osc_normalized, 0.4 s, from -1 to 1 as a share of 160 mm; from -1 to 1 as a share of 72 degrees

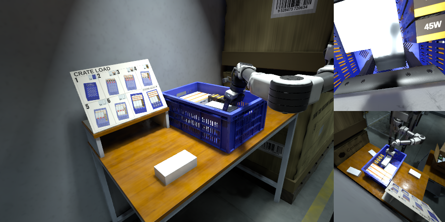R 626 121 941, 30 1 -95, 3 -100 0, 73. Base. Camera 117 889 1327, 75 -54 -39, -61 -79 -9

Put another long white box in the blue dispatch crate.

[0.001, -0.011, -0.091, -0.002, -0.002, -0.013, -0.24, 0.000, 0.000, 0.000]
